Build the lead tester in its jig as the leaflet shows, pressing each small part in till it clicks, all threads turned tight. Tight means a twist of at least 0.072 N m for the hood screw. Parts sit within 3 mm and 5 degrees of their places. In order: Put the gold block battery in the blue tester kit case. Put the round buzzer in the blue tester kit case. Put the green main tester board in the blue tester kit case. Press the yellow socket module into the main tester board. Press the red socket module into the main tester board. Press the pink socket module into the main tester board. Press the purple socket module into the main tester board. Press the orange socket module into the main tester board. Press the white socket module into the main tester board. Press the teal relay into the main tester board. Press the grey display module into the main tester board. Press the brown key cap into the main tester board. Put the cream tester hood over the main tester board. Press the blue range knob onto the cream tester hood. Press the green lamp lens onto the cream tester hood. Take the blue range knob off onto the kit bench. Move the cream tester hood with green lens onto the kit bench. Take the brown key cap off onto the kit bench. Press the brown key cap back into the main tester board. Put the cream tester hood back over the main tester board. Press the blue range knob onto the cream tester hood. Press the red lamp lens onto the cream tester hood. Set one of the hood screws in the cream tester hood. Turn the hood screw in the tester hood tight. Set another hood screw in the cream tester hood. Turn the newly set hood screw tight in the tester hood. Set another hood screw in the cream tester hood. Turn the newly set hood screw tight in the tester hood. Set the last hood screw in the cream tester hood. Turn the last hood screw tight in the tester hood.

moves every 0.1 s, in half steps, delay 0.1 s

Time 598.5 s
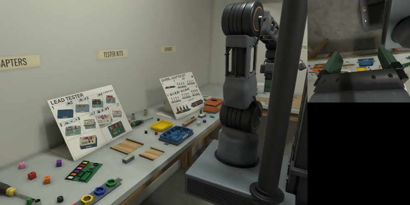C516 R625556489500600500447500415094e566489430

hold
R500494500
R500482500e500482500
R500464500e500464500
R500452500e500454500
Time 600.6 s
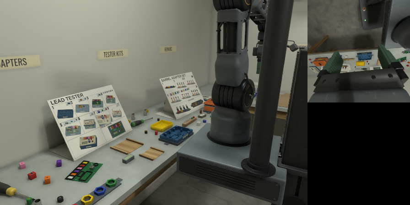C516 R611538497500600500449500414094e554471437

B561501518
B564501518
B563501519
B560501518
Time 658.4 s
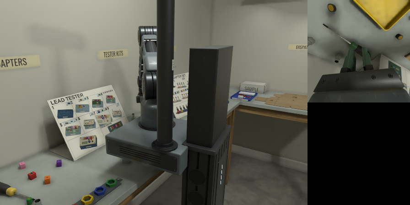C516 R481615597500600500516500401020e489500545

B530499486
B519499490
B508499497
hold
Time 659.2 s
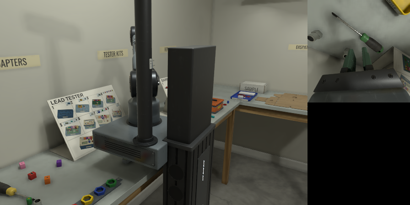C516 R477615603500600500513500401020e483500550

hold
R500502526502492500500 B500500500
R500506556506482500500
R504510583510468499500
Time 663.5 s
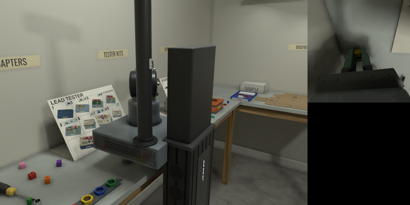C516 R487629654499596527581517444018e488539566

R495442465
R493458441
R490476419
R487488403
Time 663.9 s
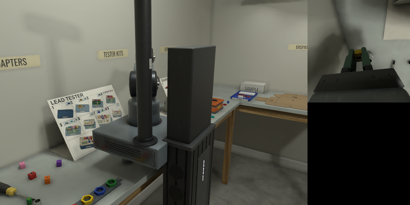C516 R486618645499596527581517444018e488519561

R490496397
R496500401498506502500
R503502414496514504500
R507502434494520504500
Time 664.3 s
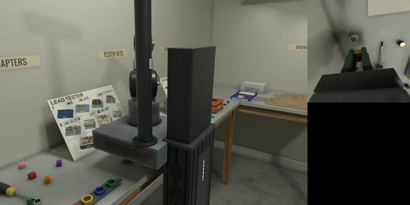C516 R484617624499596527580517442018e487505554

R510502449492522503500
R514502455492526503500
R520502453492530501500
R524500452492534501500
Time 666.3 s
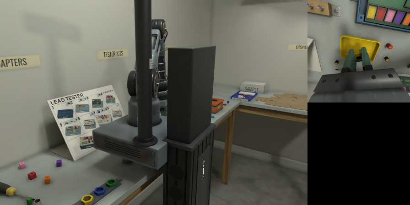C516 R520618573513599494463500407018e504492541

R545500459497534492500
R547500460496530494500
R549500458496524496500
R545500463498514496500
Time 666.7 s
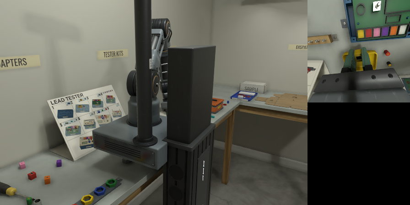C516 R530618564516598489443500418018e510491539

R534498473
R517498483
hold
hold
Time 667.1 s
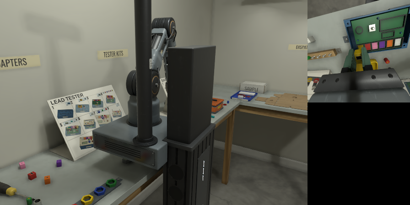C516 R535618560517598488441500419018e512491537

hold
hold
R496516498
R492530497502498500500
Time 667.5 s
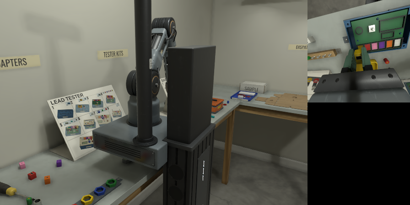C516 R535619560517598488442500419018e513492538

R494532498
R498524500
R500514500
hold
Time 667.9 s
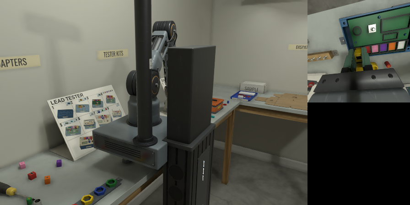C516 R534624560517598489442501418018e514495541

hold
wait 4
R500502498
R502502496
R500504498
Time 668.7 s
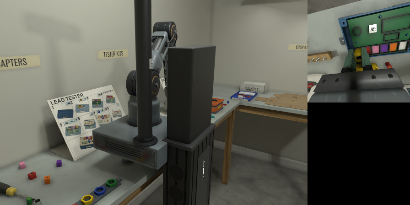C516 R534625559517598489442501418018e514495541

R500504500
R498504502
R500504502
R500508500
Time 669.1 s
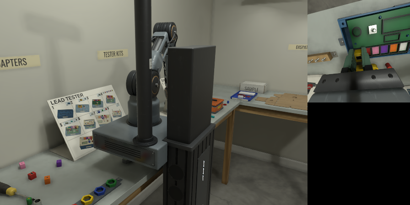C516 R534625559517598489442501418018e514496542

R500514500
R500518498
R500522500
R500524500
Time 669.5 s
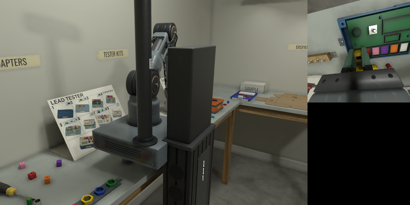C516 R534626559517598489442501418018e514497542

hold
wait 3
R500516500
R500508498
R500504498
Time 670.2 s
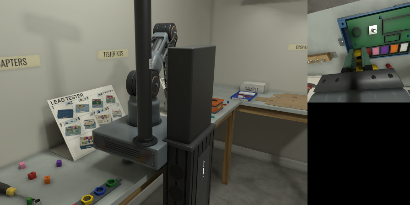C516 R534626559517598489442501418018e514497542

R500502500502500500510
R500502500502500500505
hold
hold
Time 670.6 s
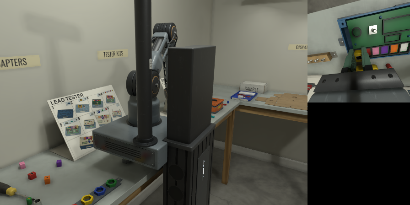C516 R534626559517598489442501418022e514497542

hold
hold
hold
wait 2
R494468500
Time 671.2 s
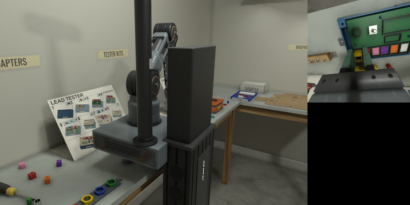C516 R534626559517598490442501418023e515497542

R482438499
R452428496
R422438492500500502500
R402454492
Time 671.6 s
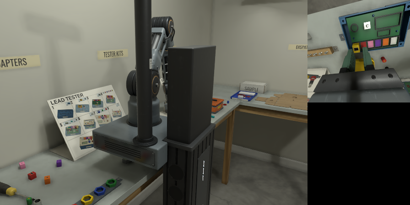C516 R527614559517598490442502418023e505486533

R392468490500500504515
R388478489
R386482489502500504500
R385484487502500504500
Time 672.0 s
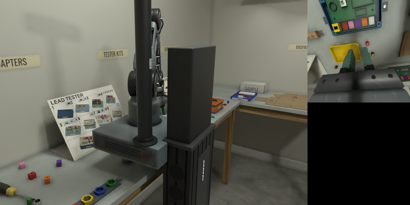C516 R501607556515598491443501418028e492480528

R385486485502500504500
R387486481502500504500
R390486473502498506500
R393486462
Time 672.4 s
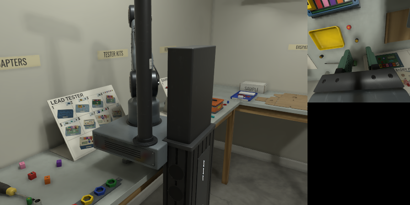C516 R481604553514599492443501418038e480478522

R395486452502500504500
R400488442502500504500
R407490433502500506500
R414490425
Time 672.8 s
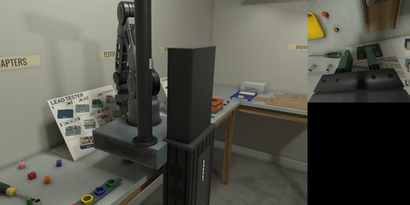C516 R459601542512599493443501418038e473476513

R418490421502500506500
R420492418
R420494416500500504500
R422498414500500504500
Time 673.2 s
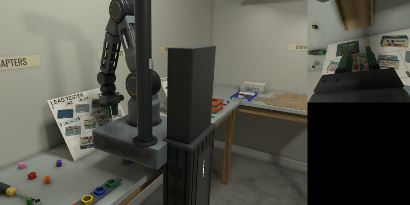C516 R442599526509599495444501417038e468474504

R425500412502500504500
R427502410502498504500
R429504408500498506500
R431506408500500506500
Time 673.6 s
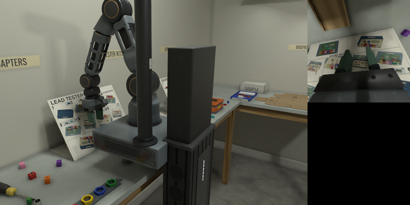C516 R427599507507600497444501417038e461475496

R433510407
R433514407502500504500
R433518407
R433522409500498504500
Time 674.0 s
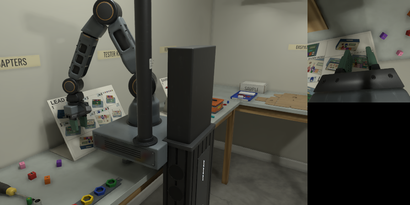C516 R413601488504600498444501417038e452479487

R431528410500498504500
R430534414502500504500
R430538416502500504500
R430544418
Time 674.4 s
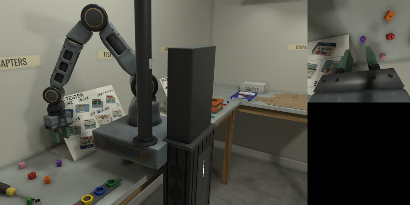C516 R396608467501600500445500417038e441488478

R434548423500500504500
R439550429
R447550440
R463548457
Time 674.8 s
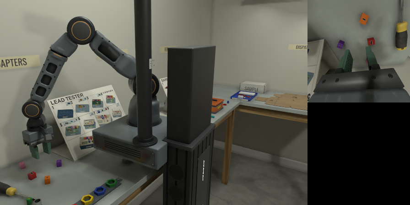C516 R385617454500600500445500417038e431500469

R478542474
R489524489
R496510496
hold
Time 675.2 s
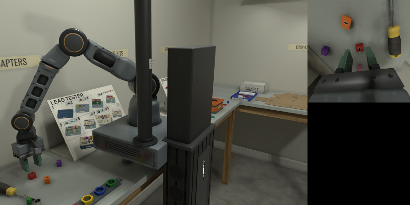C516 R381624449500600499445500417038e427505466

R500500500
hold
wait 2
R500522500502500500500
R502544500
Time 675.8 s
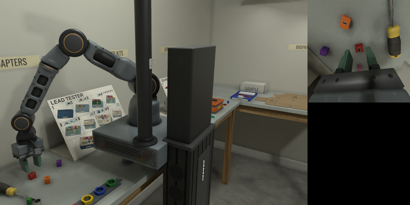C516 R381625449500600500445500416038e427507466

R502548498
R500534500
R500518500
hold
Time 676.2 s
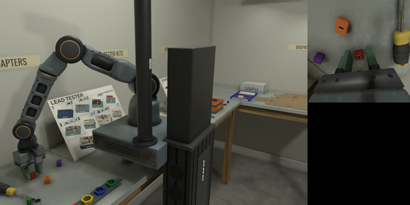C516 R381633449500600500445500417038e424512464

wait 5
R500500502500500500462
hold
R500500500
hold
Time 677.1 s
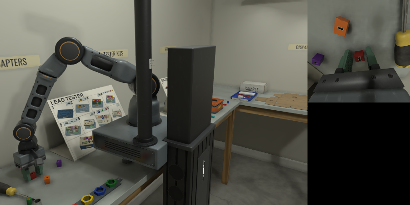C516 R381633449500600500445500417038e424512464

hold
hold
hold
hold
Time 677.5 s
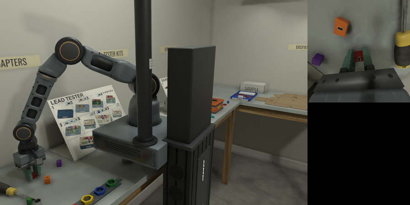C516 R381633449500600500445500417023e424512464

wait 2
R501470508
R505438518
R517420537500502500500
R530420552500508498500
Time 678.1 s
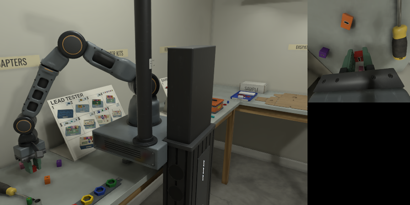C516 R382622453499600500445500417023e428503468

R541426563500516498500
R549434570500522500500
R554442574502530500500
R558448577502536498500
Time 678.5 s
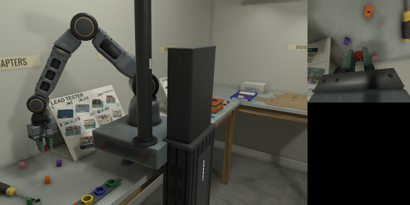C516 R392608467499600500432500427023e440489477

R560450579500538498500
R560452579500538500500
R560458581500538500500
R560464581502538498500
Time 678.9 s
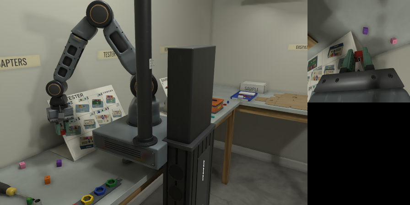C516 R407597486499600500413499451023e453479486

R562470585502538498500
R561476587500538498500
R561486589500538500500
R561492589502538500500
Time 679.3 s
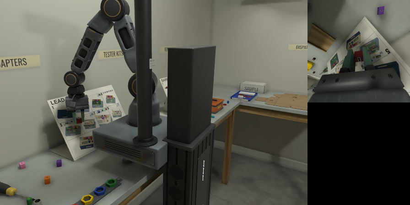C516 R418593502500600500404499473023e466474493

R563500591502538498500
R563504591500538498500
R563506591500538500500
R563506591502538500500
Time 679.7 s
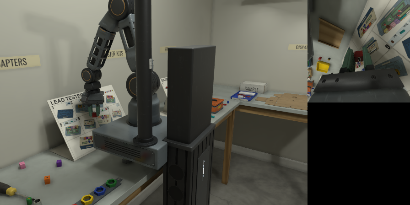C516 R433593523499600499400499504023e472472498

R567508587502538498500
R572508584502538498500
R578510578502538498500
R583510573502538498500
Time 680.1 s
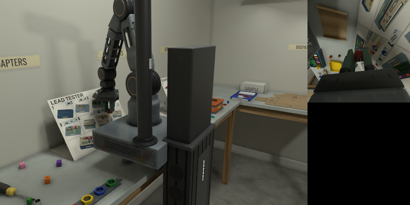C516 R447595538500600500404500528023e476473504

R587510567500538498500
R594510559500538498500
R598510552502538498500
R601512544502538498500
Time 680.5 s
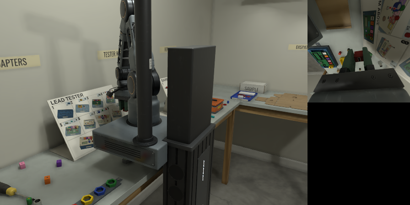C516 R469597551500600500417500557023e481473510

R604514534500538500500
R607516522500538500500
R610518511500538498500
R608522500500538498500
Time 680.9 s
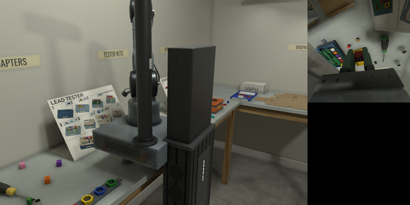C516 R491600554499600500436500577023e489475516

R607524490500538498500
R608524482500538498500
R606524474500536498500
R606524472500532498500
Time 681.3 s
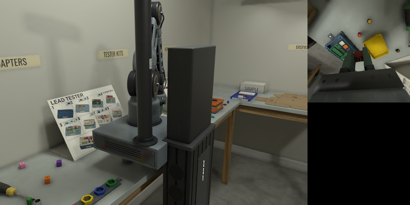C516 R510605551499600500456499590023e500477519

R606526472500524498500
R604526472500516498500
R596522473500508498500
R586520477
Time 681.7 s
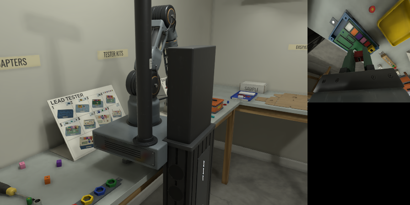C516 R531609545500600501468499595023e513481520

R570516479
R551512484
R529508490
hold
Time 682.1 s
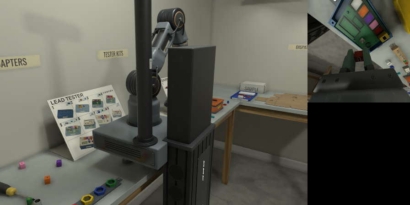C516 R543612541500600501468499595023e521483519

hold
hold
hold
B499500501
B491500505
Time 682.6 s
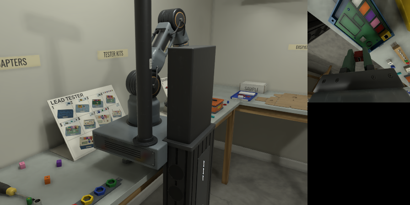C516 R543612541500600501468500595023e521483520

B476500514
B461499524
B451499531
R500500500 B448498532
